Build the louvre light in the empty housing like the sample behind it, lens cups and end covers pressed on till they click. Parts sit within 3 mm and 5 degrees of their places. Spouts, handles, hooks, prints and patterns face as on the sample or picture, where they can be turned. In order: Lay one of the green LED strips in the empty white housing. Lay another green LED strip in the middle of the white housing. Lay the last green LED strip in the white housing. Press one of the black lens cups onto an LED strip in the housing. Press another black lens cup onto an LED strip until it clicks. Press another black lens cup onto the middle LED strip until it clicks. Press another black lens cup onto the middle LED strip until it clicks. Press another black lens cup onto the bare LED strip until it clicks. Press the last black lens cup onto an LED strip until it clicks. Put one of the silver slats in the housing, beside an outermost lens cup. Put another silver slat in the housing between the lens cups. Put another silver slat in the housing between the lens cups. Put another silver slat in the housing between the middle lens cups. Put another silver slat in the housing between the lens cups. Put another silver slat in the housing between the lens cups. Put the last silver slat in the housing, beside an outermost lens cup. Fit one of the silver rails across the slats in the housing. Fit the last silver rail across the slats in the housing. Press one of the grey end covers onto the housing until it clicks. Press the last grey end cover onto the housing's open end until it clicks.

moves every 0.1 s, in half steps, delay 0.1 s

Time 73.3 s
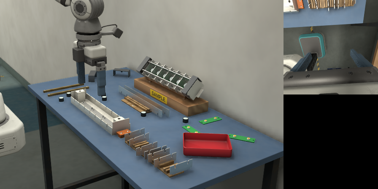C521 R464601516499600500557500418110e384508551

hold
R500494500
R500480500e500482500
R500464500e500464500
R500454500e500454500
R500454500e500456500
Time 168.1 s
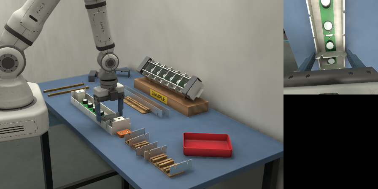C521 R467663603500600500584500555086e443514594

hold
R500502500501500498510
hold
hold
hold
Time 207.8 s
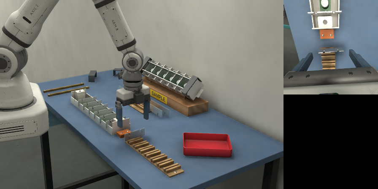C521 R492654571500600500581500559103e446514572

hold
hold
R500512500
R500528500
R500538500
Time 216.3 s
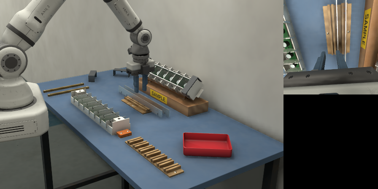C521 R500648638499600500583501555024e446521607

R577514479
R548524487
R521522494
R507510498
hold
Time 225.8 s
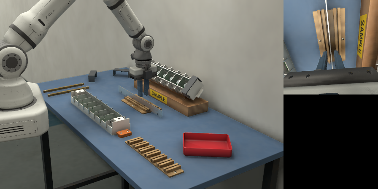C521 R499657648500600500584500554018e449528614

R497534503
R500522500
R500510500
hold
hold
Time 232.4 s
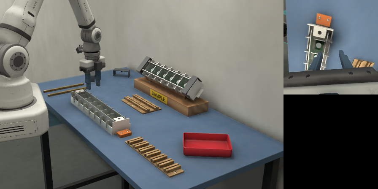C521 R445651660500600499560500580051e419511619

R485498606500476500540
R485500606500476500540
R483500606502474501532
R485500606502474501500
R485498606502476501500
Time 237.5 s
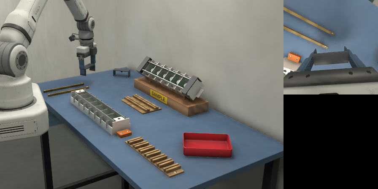C521 R432649707500600500545499589086e410526643

R494496388499540502500
R493494385499538502500
R493496385498538499500
R493504391498536499500
R494512402500532500500
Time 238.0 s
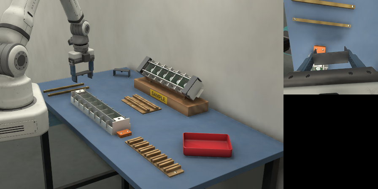C521 R430648677500600500574500568086e409513627

R498522430500520500500
R499528462498510499500
R500522487
hold
hold
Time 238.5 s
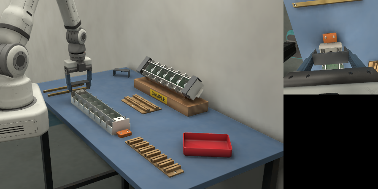C521 R429653661500600500584500554086e411511624

hold
R501516498
R504532495502498501500
R504534495
R502526499
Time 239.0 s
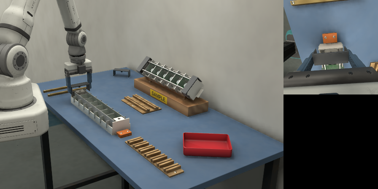C521 R430657660500600500583500555086e413513626

R501520498
R500516500
R500514500
R500512500
R501514498
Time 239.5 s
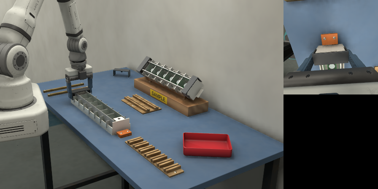C521 R430662660500600501583500555086e415516630

R501518498
R501522498
R501526498
R501528498
hold
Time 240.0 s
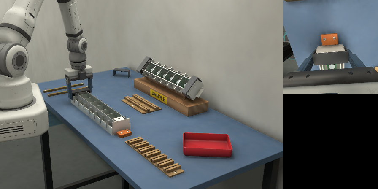C521 R430662660500600501583499555086e415517630

hold
hold
R501510498
R501500498
R501498498
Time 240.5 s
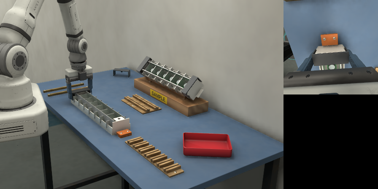C521 R430663660500600501583500555086e415517630

R501496498
hold
hold
R501498498
R501500498500500500510
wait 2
R500500500
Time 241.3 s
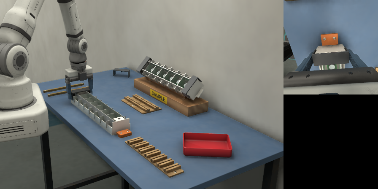C521 R430663660500600501583500555096e415517630

hold
R500490500
R500480500
R500468500
R498462499
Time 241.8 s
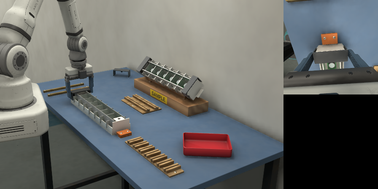C521 R430660660500600501583500555096e414515629

R500464500
R500470500
R500484500
hold
R500500500
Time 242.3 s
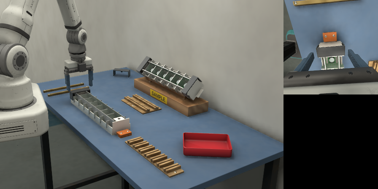C521 R430653660500600501583500555096e411511623

hold
B500500501
B504500510
B510500526
B517501547
R499500502 B523501566
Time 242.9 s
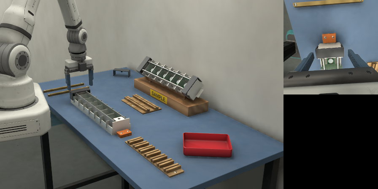C521 R430653663500600501582500557096e412511624

R498500501 B528502580
B529503588
R498500501 B528504591
B525505581
B519507562
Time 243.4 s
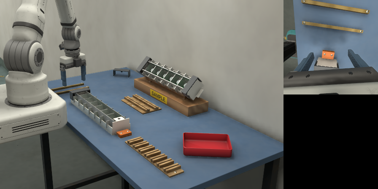C521 R419653678500600501567500574096e411511636

R502500501 B510507535
hold
R503500497
hold
hold
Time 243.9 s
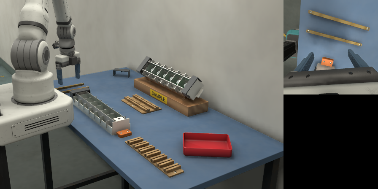C521 R414653682500600501560500580096e409511641

hold
hold
hold
hold
hold
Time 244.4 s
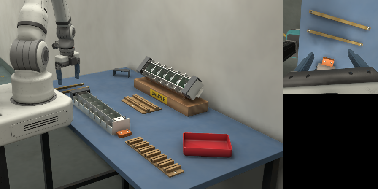C521 R414653682500600501560500580096e409511641

R512500514500502500509 B500500500
R526498533500508500500
R543498553500520500500
R553498566500530500500
R561498575500536500500
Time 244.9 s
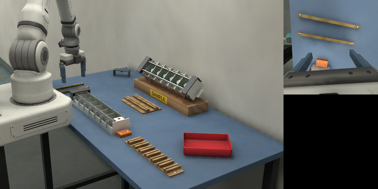C521 R420653690500600501568500573105e411513643

R562496577500538500500
R562496579500540500500
R562498577500540500500
R560498577500540500500
R560496577500538500500
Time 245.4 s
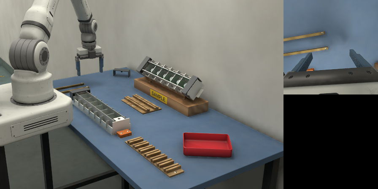C521 R437652711500600500589500545105e420521652

R560496577500538500500
R562498577501538498500
R562498579501540498500
R560496577502540501500
R560498577502538501500
